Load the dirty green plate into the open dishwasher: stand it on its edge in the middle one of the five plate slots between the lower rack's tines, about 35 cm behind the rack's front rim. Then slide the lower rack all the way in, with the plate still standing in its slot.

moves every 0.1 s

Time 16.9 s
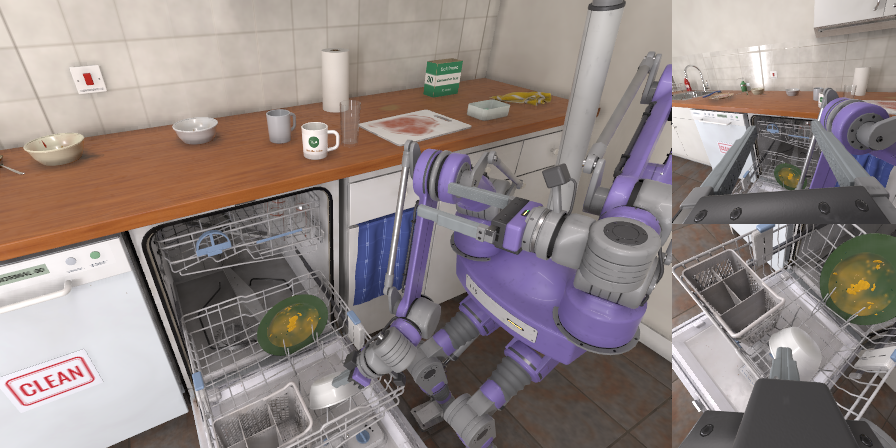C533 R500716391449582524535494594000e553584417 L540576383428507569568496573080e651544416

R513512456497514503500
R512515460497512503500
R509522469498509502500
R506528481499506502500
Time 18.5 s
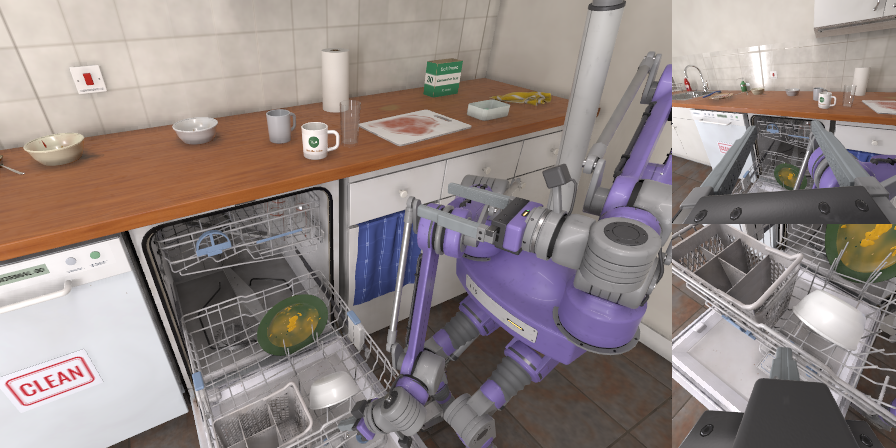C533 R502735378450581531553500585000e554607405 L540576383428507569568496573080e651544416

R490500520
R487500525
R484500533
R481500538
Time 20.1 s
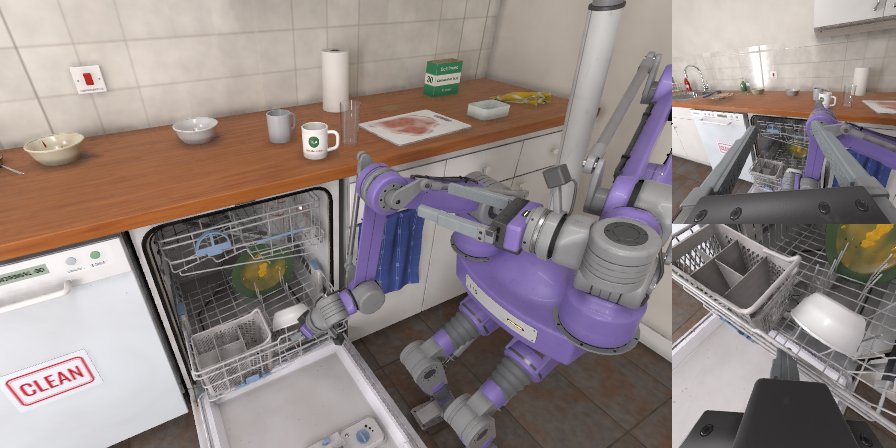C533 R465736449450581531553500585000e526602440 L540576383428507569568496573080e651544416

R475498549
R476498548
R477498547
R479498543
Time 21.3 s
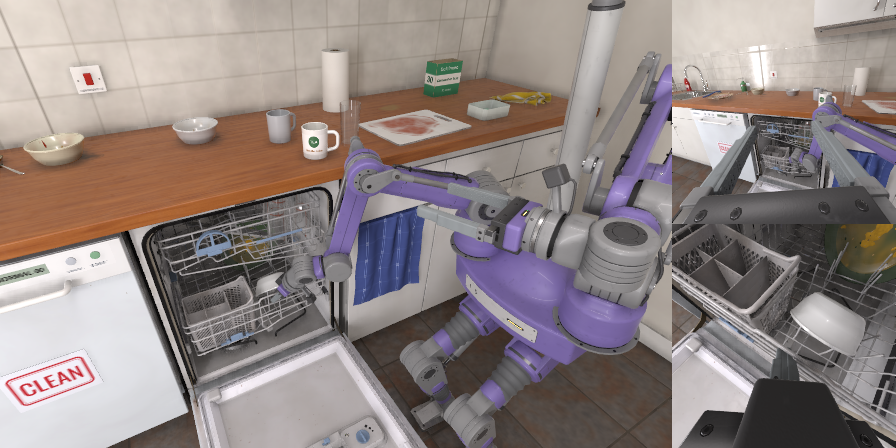C533 R444736487450581531553500585000e518604465 L540576383428507569568496573080e651544416

R496498509
R497498507
R498498506
hold
hold
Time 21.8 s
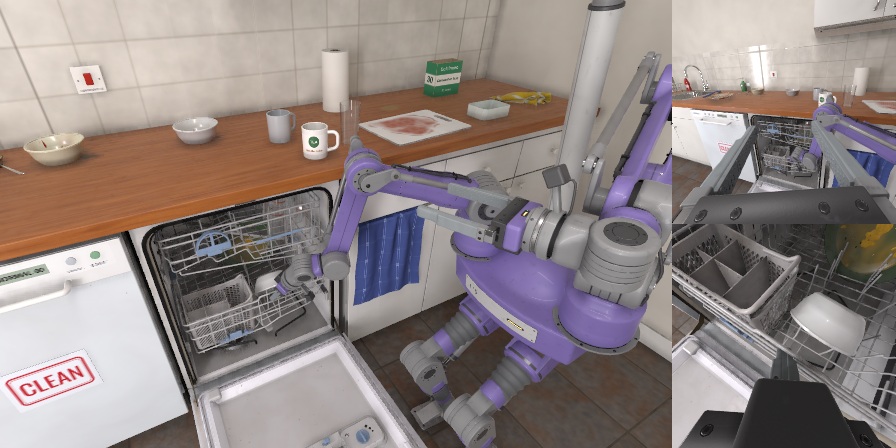C533 R443736489450581531553500585000e518604467 L540576383428507569568496573080e651544416

R502497499500501500510
R505495494500500500516
R511491485501500500500
R515489477501500500532
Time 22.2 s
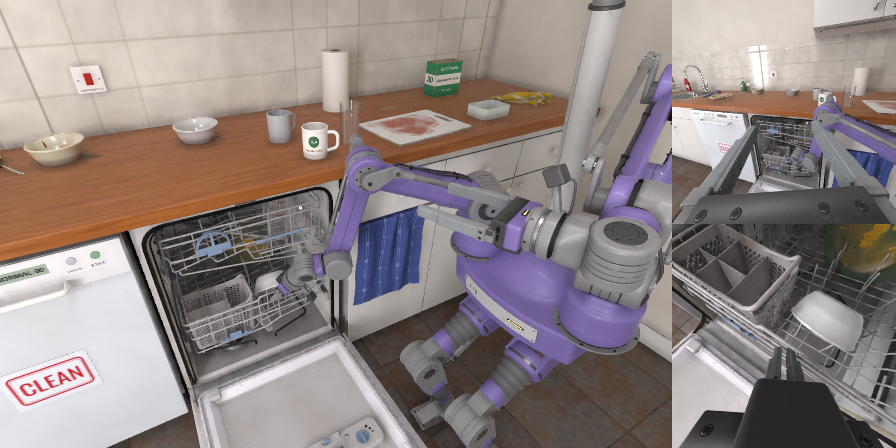C533 R446734486450581531553500585013e519602465 L540576383428507569568496573080e651544416

R517487474
R518485474500500500519
R518484475
R517483477500500500516
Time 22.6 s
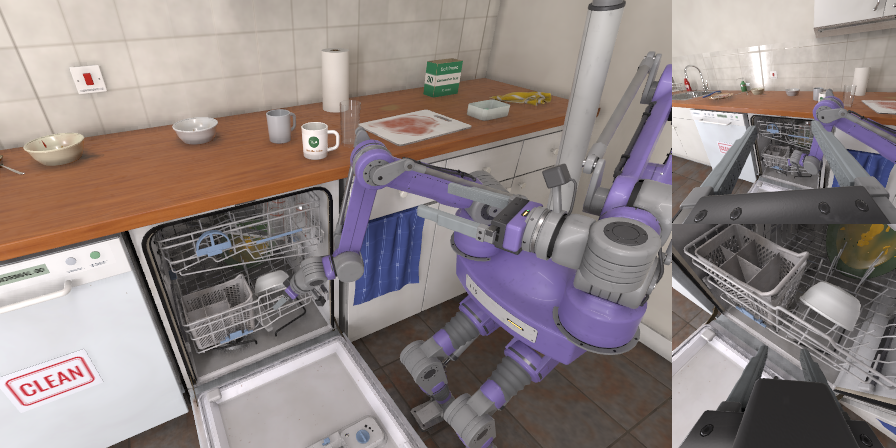C533 R454727475450581532553500585047e523594458 L540576383428507569569496573080e651544416

R516483477
R516483477500500500519
R516484479
R514485482
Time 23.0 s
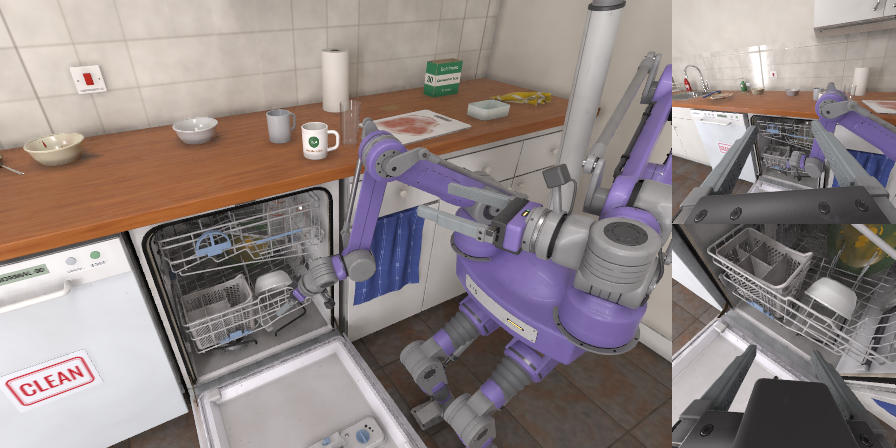C533 R461720466450581532553500585080e528587453 L540576383428507569569496573080e651544416

R510490486
R506494491
R503497496
hold
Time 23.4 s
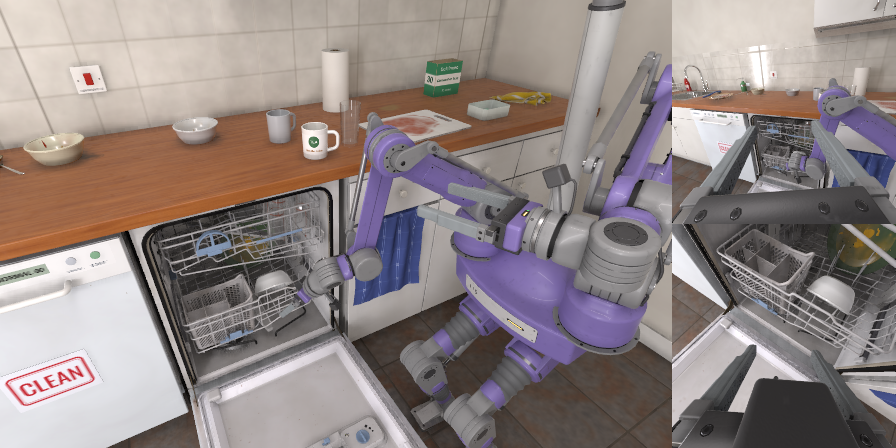C533 R464717461450581532553500585080e531583451 L540576383428507569568496573080e651544416

hold
hold
hold
hold
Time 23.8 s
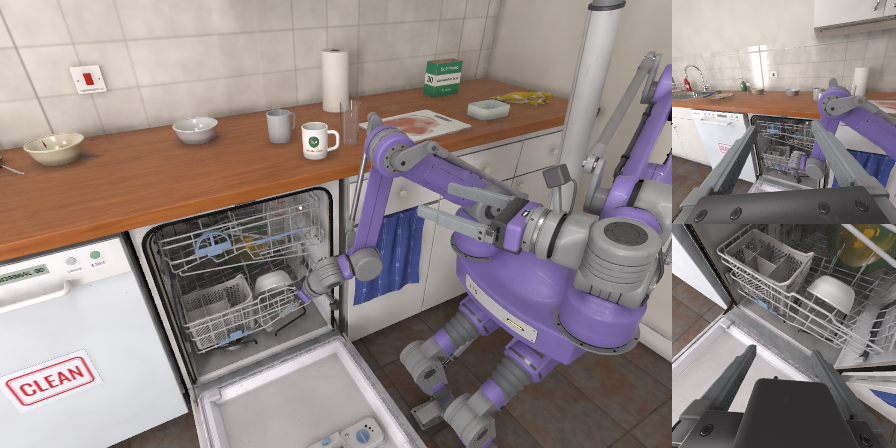C533 R464717461450581532553500585080e531583451 L540576383428507569568496573080e651544416

hold
hold
hold
hold
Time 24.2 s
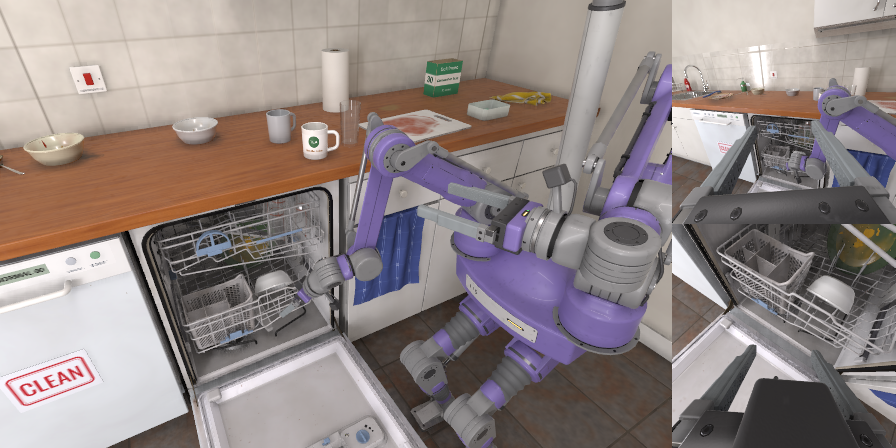C533 R464717461450581532553500585080e531583451 L540576383428507569568496573080e651544416

done
